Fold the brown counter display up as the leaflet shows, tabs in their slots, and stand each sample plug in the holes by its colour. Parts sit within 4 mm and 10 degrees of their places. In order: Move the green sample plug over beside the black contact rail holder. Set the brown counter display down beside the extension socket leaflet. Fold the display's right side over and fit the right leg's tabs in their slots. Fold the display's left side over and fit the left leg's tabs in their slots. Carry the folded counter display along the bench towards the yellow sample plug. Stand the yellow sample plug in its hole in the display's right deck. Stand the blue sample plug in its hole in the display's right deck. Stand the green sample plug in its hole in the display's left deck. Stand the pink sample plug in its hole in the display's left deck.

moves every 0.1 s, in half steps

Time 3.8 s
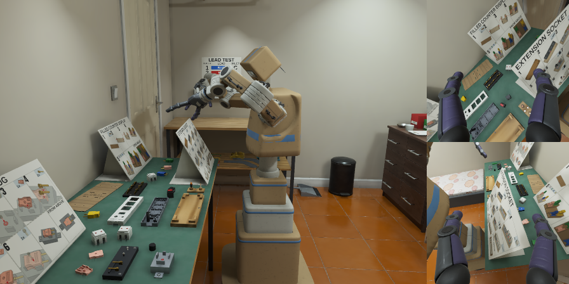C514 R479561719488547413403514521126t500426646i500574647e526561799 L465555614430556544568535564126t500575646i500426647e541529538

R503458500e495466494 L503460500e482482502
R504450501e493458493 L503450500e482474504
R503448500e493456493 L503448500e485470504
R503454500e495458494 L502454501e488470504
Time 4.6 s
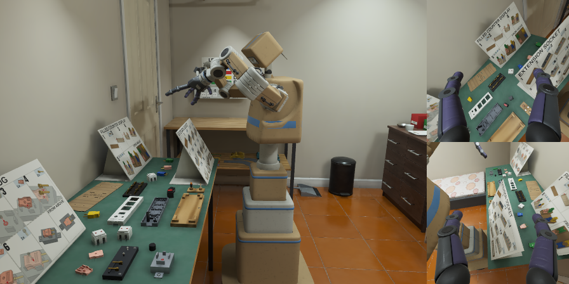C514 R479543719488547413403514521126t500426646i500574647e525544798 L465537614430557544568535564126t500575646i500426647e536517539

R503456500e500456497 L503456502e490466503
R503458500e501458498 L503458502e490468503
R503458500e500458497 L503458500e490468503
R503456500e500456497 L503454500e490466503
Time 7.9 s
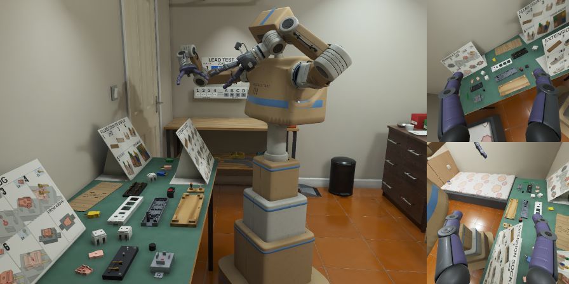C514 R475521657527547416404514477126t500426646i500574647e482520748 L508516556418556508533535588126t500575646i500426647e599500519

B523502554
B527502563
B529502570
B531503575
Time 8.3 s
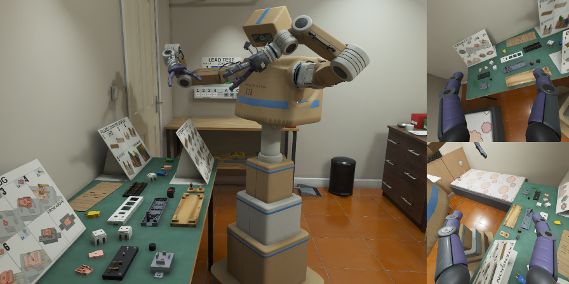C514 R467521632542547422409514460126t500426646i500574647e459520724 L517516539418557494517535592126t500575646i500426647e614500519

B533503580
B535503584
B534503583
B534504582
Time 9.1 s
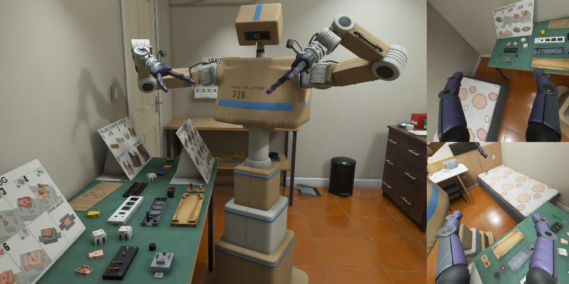C514 R469521566572547449437514424126t500426646i500574647e420520644 L555516505429556458474535590126t500575646i500426647e651500530

B525502560
B521501551
B516501540
B512501530
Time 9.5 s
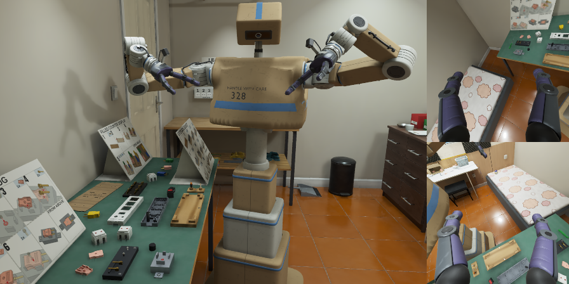C514 R475521547578547460448514416126t500426646i500574647e416520615 L569516498435556449462535586126t500575646i500426647e662500537

B508501519
hold
hold
hold
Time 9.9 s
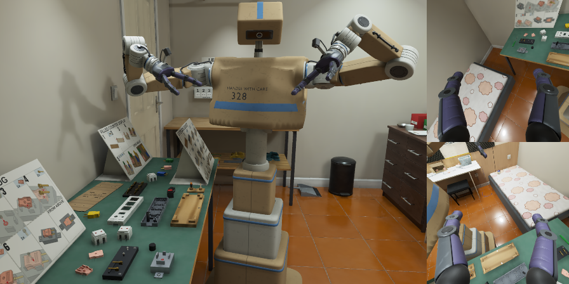C514 R478521541580547463452514413126t500426646i500574647e416520609 L575516497438556446458535584126t500575646i500426647e664500539

hold
hold
hold
hold
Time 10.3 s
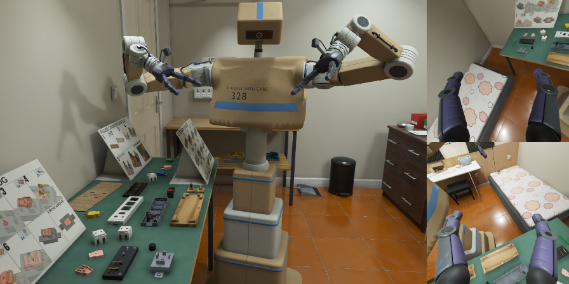C514 R478521541580547463452514414126t500426646i500574647e416520609 L574516497438556446458535584126t500575646i500426647e664500539

hold
hold
R497520525501500506500t500512500i500488500e491502530
R494544547500498510500e478498563
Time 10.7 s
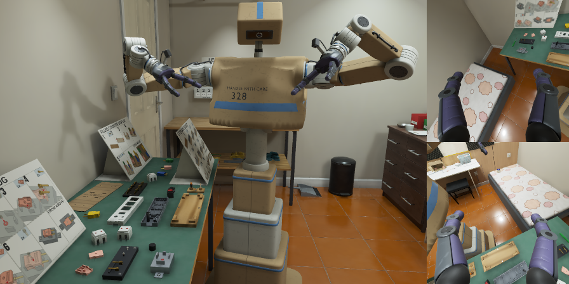C514 R478524544579549463451513414119t500432647i500567647e415520611 L574516497438557446458535584126t500575646i500426647e664500539

R490564566502498514500t500511499i500489499e474496585
R491576572504496518500t500507499i500490499e481492585
R488584568504496522500t500506500i500489500
R488590562504496525500t500506500i500488500
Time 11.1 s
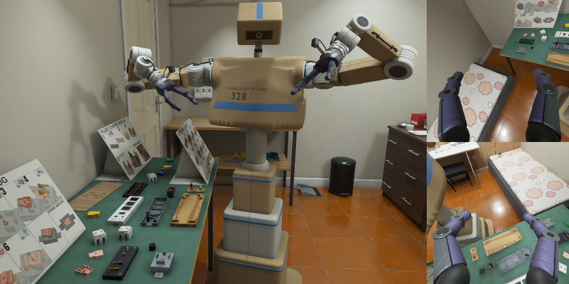C514 R475538556573559466452509413097t500442646i500556646e411519628 L574516497438556446458535584126t500575646i500426647e664500539

R483594554505496528500t500506500i500488500
R480596552506496529500t500507500i500488500
R477594550506496526500t500507500i500488500
R471592551506496526500t500508500i500488500
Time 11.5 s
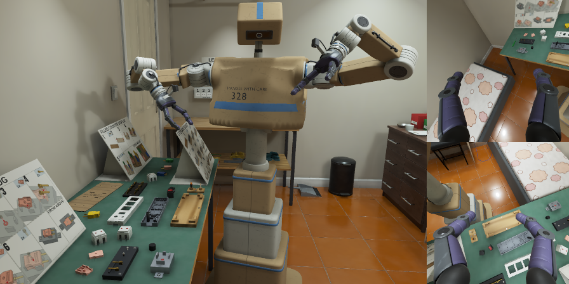C514 R470562568560574470453503412072t500451646i500540647e410519638 L574516497438557446458535584126t500575646i500426647e664500539

R468590551505496523500t500508500i500488500
R466588552505498523500t500508500i500495500
R461588555505498523500t500508500i500495500
R461584558505498523500t500511500
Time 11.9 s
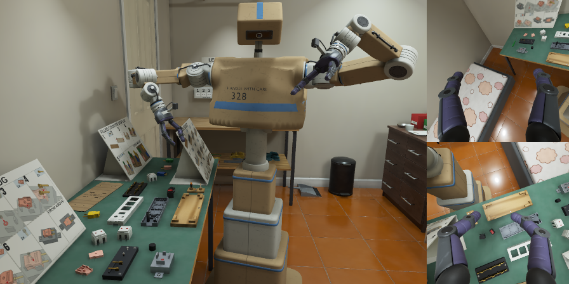C514 R462581578548584474455498411054t500461646i500532647e411518647 L574516497438557446458535584126t500575646i500426647e664500539

R459580561505498521500t500502500i500494499
R457578568505498521500t500510498i500482495
R456572569506496519500t500503499i500496499
R458566573506496519500t500514497i500487496
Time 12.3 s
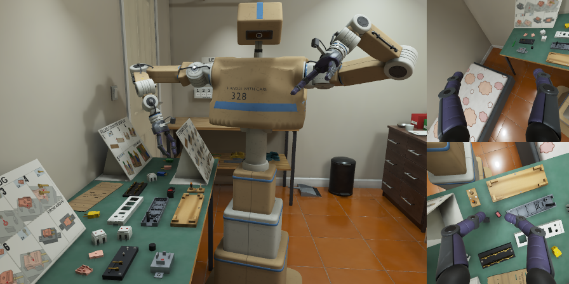C514 R453597592536591479458496410035t500469645i500521644e412513654 L574516497438556446458535584126t500575646i500426647e664500539

R457562577506496516500t500500501i500510502
R457558585506498516500i500509502
R459554589504498515500t500495502i500511503
R461550593504496515500
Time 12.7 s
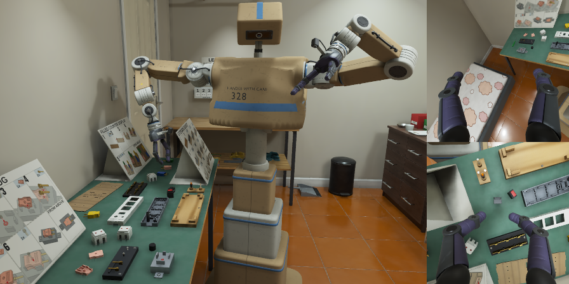C514 R444610610527595483460495409043t500470646i500529646e414506660 L574516497438557446458535584126t500575646i500426647e664500539

R464546595505496513500
R468540597506496512500
R469538603506496512500
R471532602505496511500
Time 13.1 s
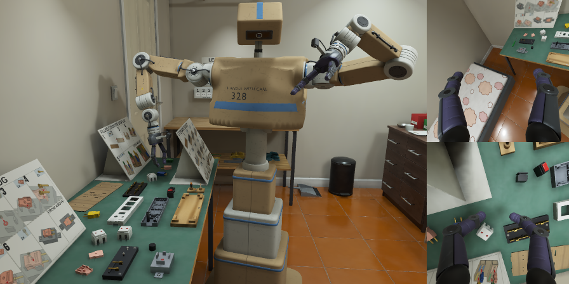C514 R436619630519597487463495407044t500469646i500530647e416500662 L574516497438557446458535584126t500575646i500426647e664500539

R476528606505496511500
R479524608505496511500
R482522608505496511500
R483520610505496511500
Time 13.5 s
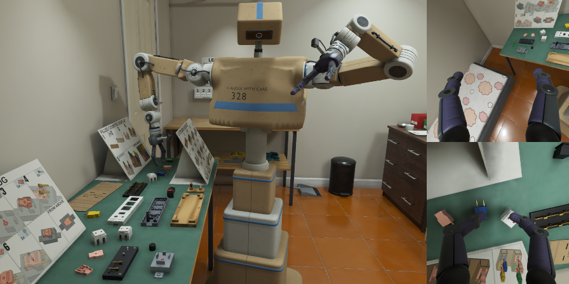C514 R431625652512599491467496406044t500469646i500530647e417499663 L574516497438557446458535584126t500575646i500426647e664500539

R487516608504496508500
R490512611504496508500
R496510610505496511500
R496508610505496511500
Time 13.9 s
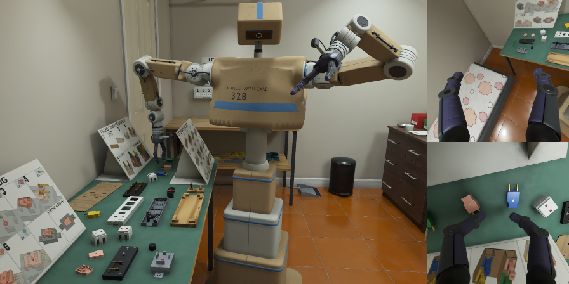C514 R429628676506600495470497405044t500469646i500530647e416504664 L574516497438557446458535584126t500575646i500426647e664500539

R499506612506496509500
R502506612504496508500
R505504614504496508500
R507502611504496508500e517584524
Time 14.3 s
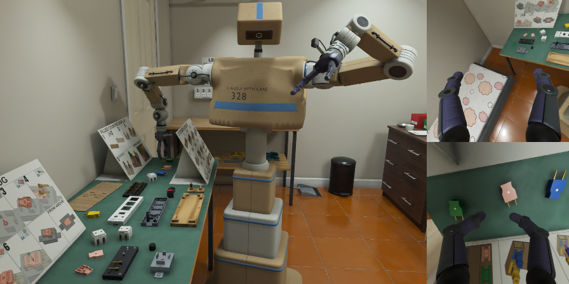C514 R429629699502600498473499404044t500469646i500530647e416518664 L574516497438557446458535584126t500575646i500426647e664500539

R510500610503496507500e530572541
R516500619504498505500e545570561
R520500603
R517502576502498501500
